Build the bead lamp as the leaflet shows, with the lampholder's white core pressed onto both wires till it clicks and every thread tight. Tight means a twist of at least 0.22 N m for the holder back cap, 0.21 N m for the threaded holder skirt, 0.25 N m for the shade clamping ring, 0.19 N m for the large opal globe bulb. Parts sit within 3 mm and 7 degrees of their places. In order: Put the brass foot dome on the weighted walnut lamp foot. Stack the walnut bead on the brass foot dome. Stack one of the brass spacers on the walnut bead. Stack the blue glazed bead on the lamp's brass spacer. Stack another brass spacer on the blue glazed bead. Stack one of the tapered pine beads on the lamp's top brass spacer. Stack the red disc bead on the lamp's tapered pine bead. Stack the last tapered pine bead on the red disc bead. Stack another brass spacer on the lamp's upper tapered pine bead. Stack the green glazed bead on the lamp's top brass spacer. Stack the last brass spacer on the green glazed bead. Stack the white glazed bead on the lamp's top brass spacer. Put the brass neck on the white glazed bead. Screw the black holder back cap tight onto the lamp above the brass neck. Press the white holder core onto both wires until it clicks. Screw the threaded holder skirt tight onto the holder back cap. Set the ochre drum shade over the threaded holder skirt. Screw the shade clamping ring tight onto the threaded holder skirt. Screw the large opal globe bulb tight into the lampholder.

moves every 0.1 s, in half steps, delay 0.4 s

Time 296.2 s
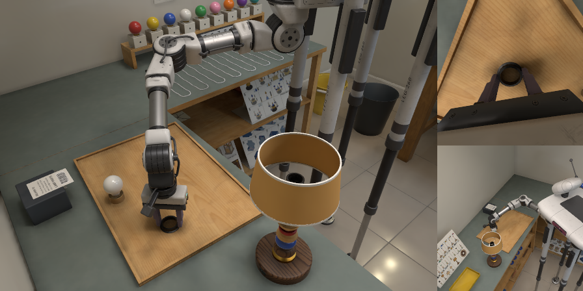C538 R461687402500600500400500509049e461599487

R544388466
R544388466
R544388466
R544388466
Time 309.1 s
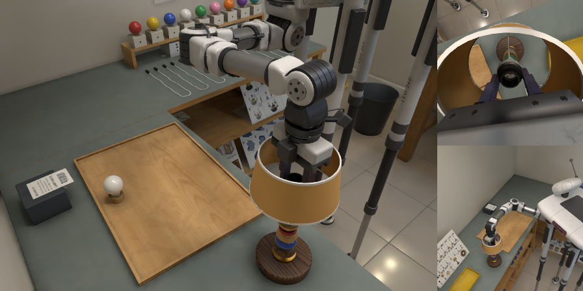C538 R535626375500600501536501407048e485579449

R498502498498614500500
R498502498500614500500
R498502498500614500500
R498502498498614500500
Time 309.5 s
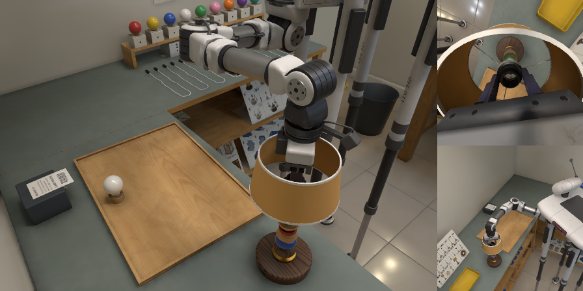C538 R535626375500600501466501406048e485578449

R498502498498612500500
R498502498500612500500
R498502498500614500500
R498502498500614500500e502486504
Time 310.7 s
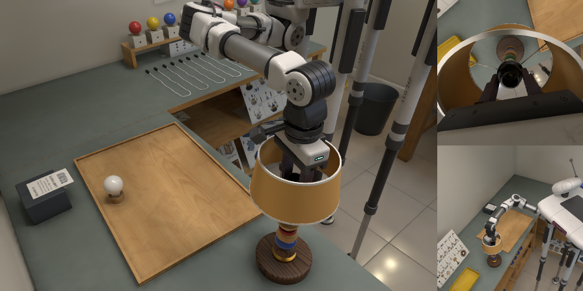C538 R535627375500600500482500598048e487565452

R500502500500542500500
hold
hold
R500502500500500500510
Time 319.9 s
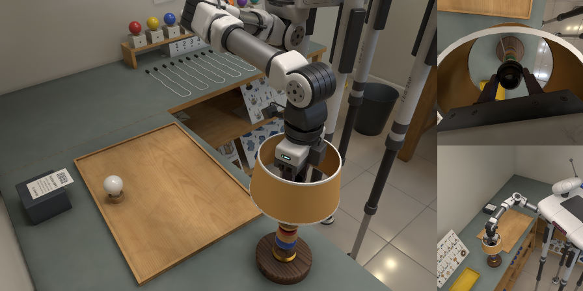C538 R535628375500600500562500578058e488562452

R500500500500448500500
R500500498500418500500
R498500500500398500500
R500498500500388500500
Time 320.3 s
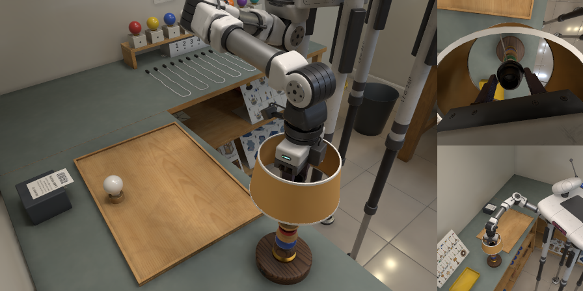C538 R535628375500600500555500583058e488562452

R500500500500386502500
R500500498498386502500
R500500498498386502500
R500500500500386500500
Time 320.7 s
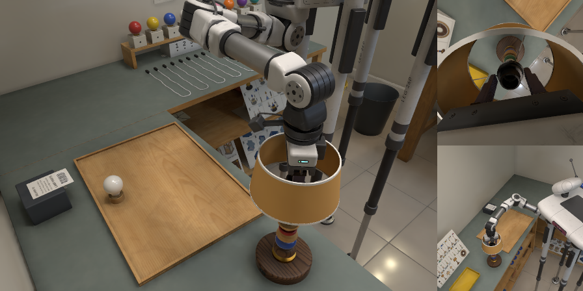C538 R535627375500600500489500599058e487567451

R500500500500386500500
R500500500500386502500
R500500500500386502500
R500500500500388502500
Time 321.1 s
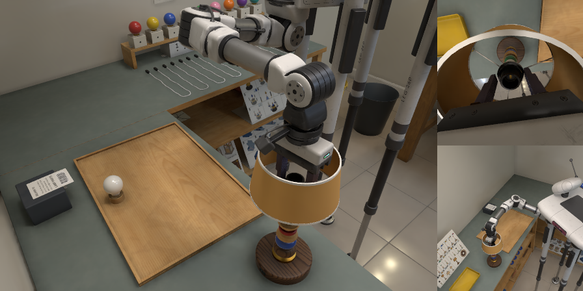C538 R535627375500600500426500567058e486570451

R500500498500388500500
R502500500500386500500
R500500500500386500500
R500500500500386502500
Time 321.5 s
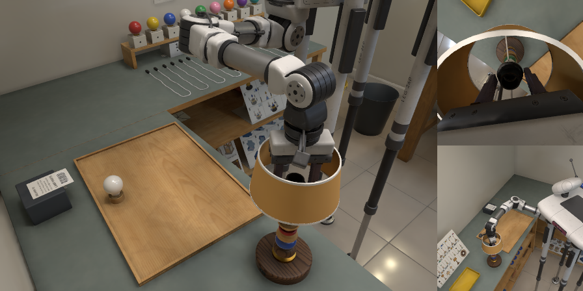C538 R535627375500600500402500479058e485574450

R500500500500386502500e498520498
R500500500500386500500
R500500500500386500500
R500500500500386500500
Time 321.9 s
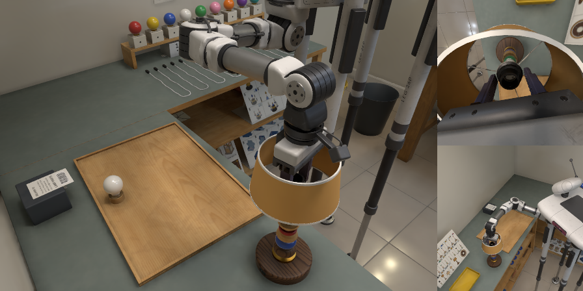C538 R535627375500600500450500414058e485577449

R500500502500386502500
R500500500500388502500
R500500500500386500500
R500500500500386500500
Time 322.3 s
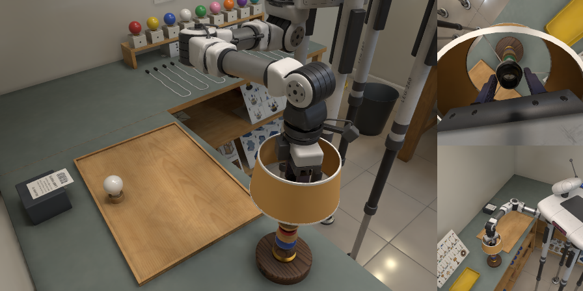C538 R535627375500600500531500405058e485581449

R500500500500388500500
R500500500500390502500
R500500500500398502500
R500500500500418500500
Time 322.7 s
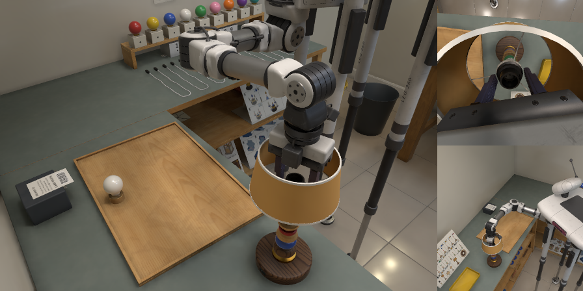C538 R535627375500600500586500450058e485582449

R500500500500444500500
R500500500498472500500
R500500500500490500500
hold
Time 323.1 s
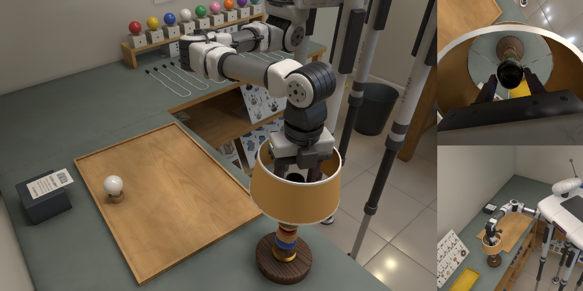C538 R535627375500600500596500530058e485584448

hold
R500500500500500500484
hold
hold
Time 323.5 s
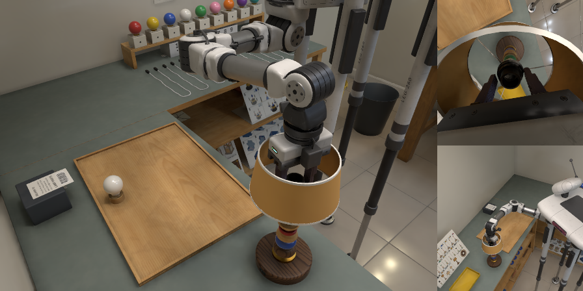C538 R535627375500600500591500542058e485584448

hold
hold
hold
R500500500498506500500
R500500500498528500500
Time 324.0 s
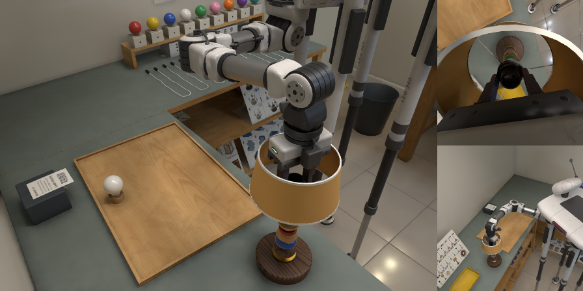C538 R535627375500600500591499542048e485584448

R500500500500554500490e500500500
R500500500500582500500
R500500500500602500500
R500500500500612498500
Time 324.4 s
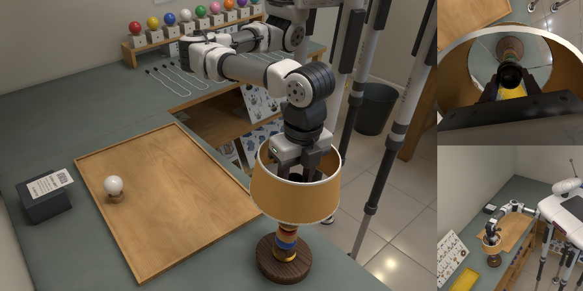C538 R535627375500600500592500538048e484584448

R500500500500614498500
R500500500500614498500e500498500
R500502498500614498500
R502502498500614498500
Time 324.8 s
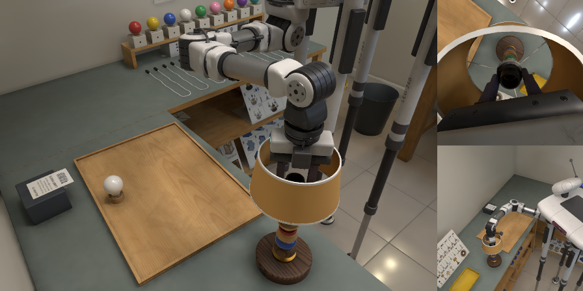C538 R535627375500600500594500466048e484582449

R502502498500614498500
R502502498498614498500
R500502498498614498500
R500502498498614498500
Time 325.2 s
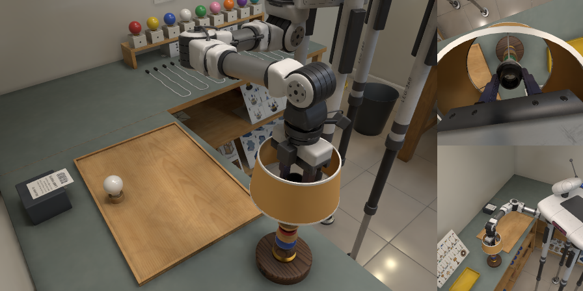C538 R535627375499600500538501407048e485581449

R500502498498614498500
R500502498498614498500
R500502498498614498500
R500502496498614500500e500494502
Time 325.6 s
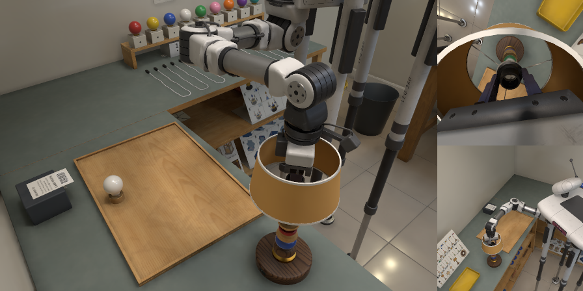C538 R535628375499600501457501410048e485578449

R500502496498614500500
R500502498498614500500
R500502498498614500500
R500502498498614500500
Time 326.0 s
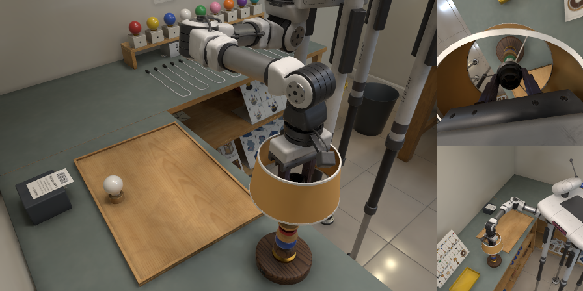C538 R535628375500600501404500472048e485575450

R500502498498614500500
R500502498498614500500
R500502498498614500500
R500502498500614500500
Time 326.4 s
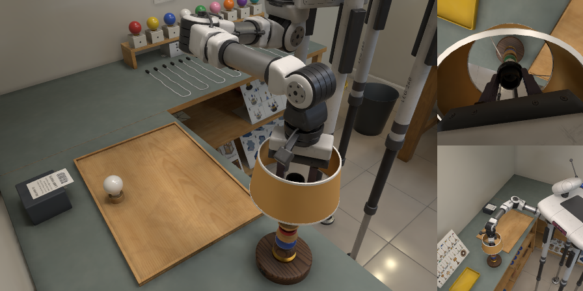C538 R535628375500600501410500543048e486573450

R500502498500612498500
R500502500498610500500
R500502500498602500500
R500502500500582500500
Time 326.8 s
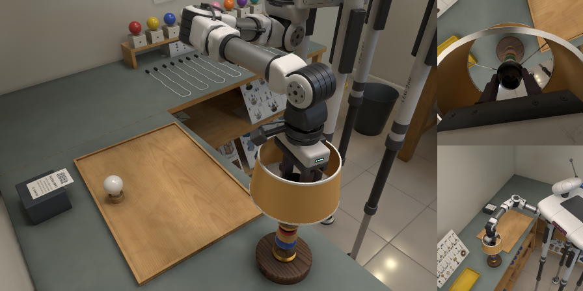C538 R535628375500600501482499598048e487568451

R500502500500556500500
R500502500500528500500
R500502500500510500500
hold
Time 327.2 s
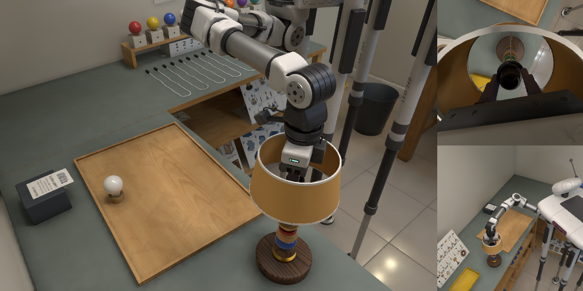C538 R535628375500600500546500589048e488564452

hold
R500502500500500500510
hold
hold
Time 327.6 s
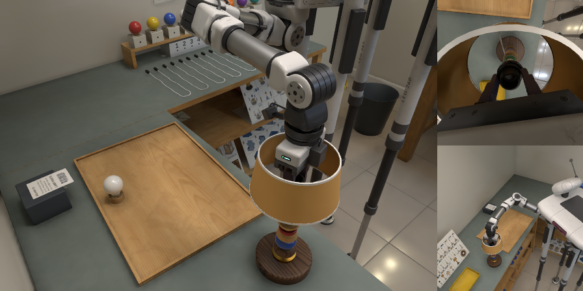C538 R535628375500600500562500578048e488562452

hold
hold
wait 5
R500500500500494500500
R500500500500472500500
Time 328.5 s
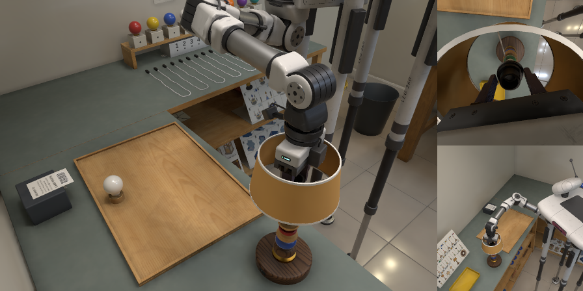C538 R535628375500600500562500578058e488562452

R500500500500446500500
R500500500500418500500
R498500500500398500500
R498500498498388500500
R498500498498386502500e492528496
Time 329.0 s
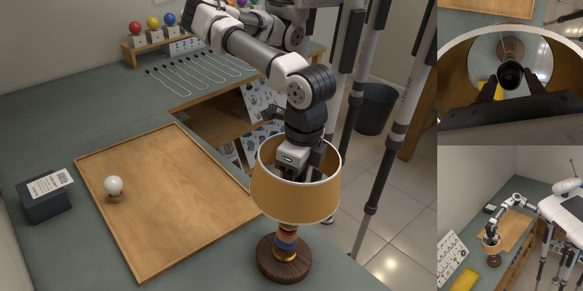C538 R535628375500600500555500583058e488563452

R500500500500386502500
R502500500500386502500
R502500500500386500500
R500500500500386500500
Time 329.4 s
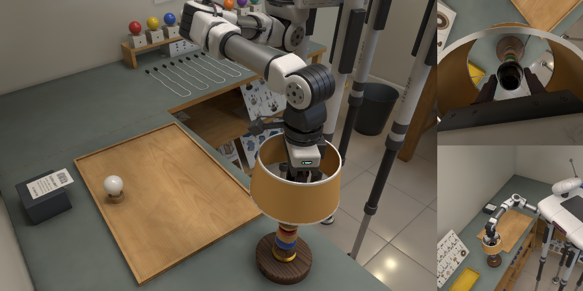C538 R535628375500600500489500599058e487567451

R500500500500388500500
R500500498500388502500
R500500500498386502500
R500500500498386500500
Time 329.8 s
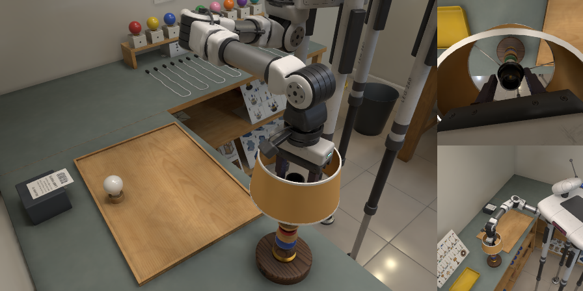C538 R535628375500600500413500550058e485573450

R500500500500386502500
R500500500500386502500
R502500500500386500500
R500500500500386500500
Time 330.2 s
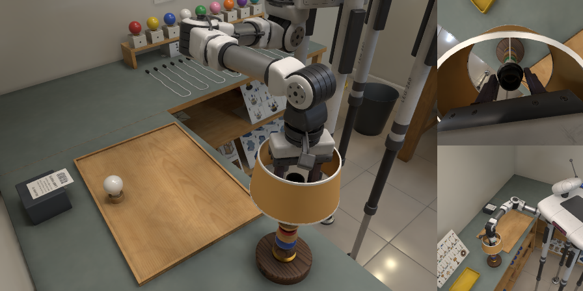C538 R535628375500600500405500469058e485576450

R500500500500386502500
R500500500500386502500
R500500500500386502500
R500500500500388500500
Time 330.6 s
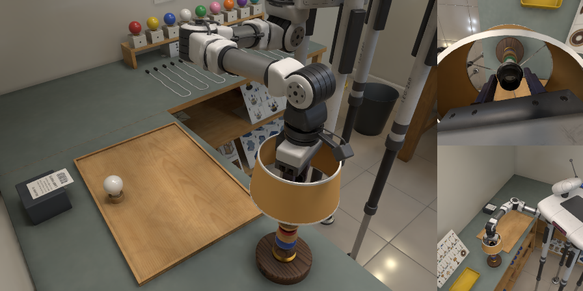C538 R535628375501600500459500409058e485579449

R500500502500388500500e498518498
R500500500500386502500
R500500500500386502500
R500500500500386502500
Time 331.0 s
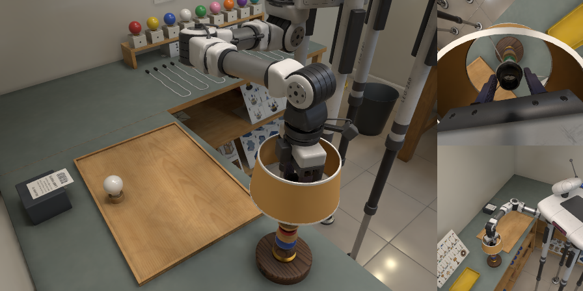C538 R535628375500600500540500409058e485581449

R498500500500390500500
R498500500500398500500
R500500500500420502500
R500500502500444502500
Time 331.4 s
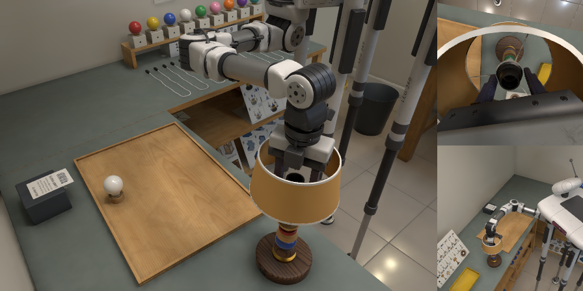C538 R535628375500600500591500459058e485583448

R500500502500470500500
R500500500
hold
hold
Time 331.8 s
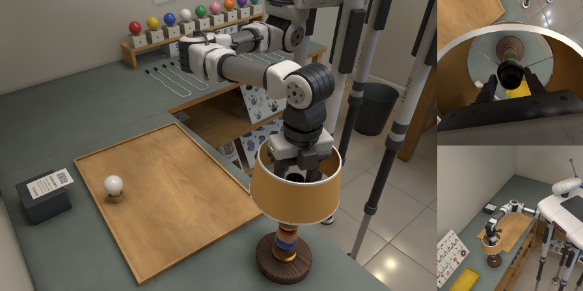C538 R535628375500600500596500529058e484584448

R500500500500500500484
hold
hold
hold
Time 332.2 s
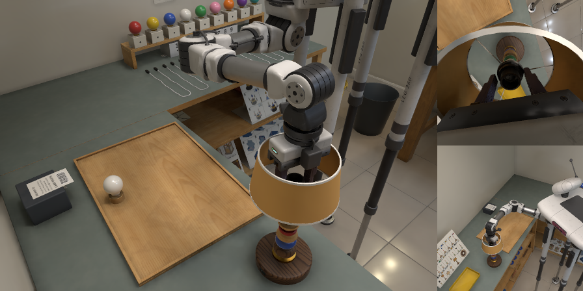C538 R535628375500600500591500542058e484584448

hold
hold
R500500500500506500500
R500500500500530500490
R500500500500558500500
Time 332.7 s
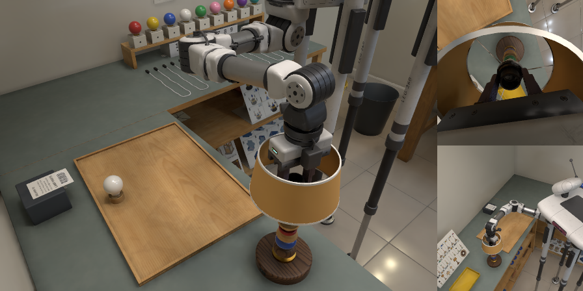C538 R535628375500600500591500542048e484584448

R500500500500586500500e500500500
R500500500500606498500
R500500500500616498500
R500502498500618498500
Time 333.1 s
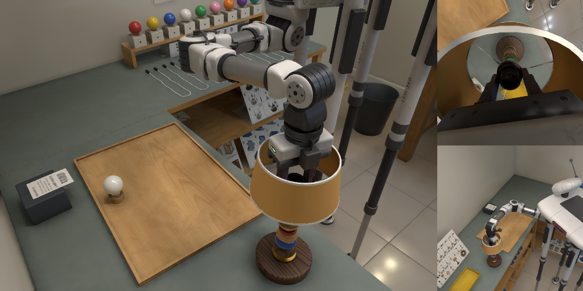C538 R535628375500600500598500521048e484584448

R500502498500620498500
R500502498500620498500
R500502498498618498500
R500502498498618498500
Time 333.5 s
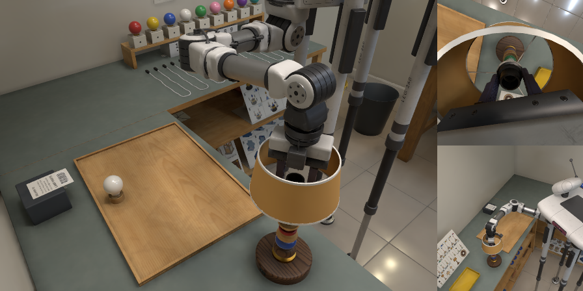C538 R535628375499600500588501453048e485583448

R500502498498620498500
R500502498498620498500e496496506
R500502498498618500500
R500502498498618500500
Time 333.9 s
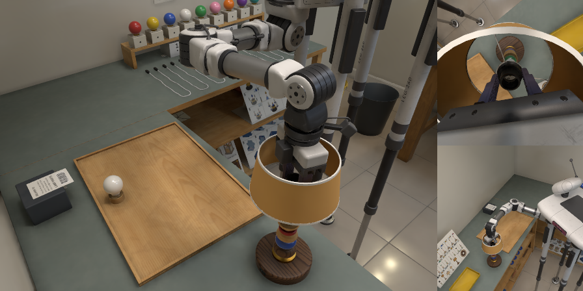C538 R535628375500600501510501400048e485580449

R500502498498618500500
R500502498498618500500
R500502498498620500500
R500502498500620500500
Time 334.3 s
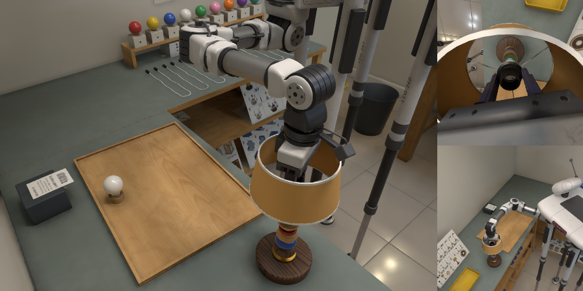C538 R535628375500600501430501428048e485578449

R500502498500618500500
R500502498500618500500e502488502
R500502498500616500500
R500502498500608500500
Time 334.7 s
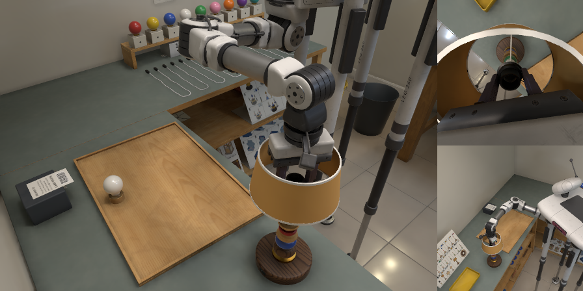C538 R535628375500600500400500508048e485574450

R500502498500586500500
R500502500500560500500
R500502500498532500500
hold
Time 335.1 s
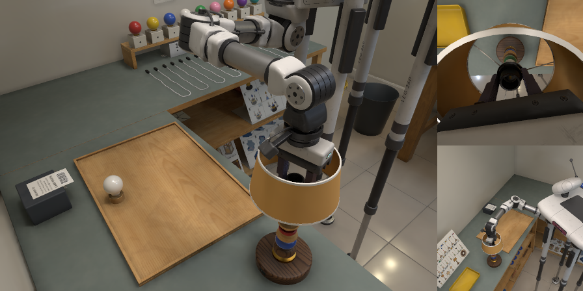C538 R535628375500600500432500573048e486572450

hold
R500502498500500500510
R500502498500500498509
hold
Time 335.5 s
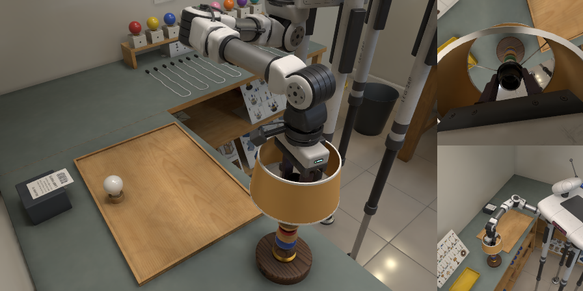C538 R535628375500600500464500593048e486569451

hold
hold
R500498500500486500500
R500500500500466502500
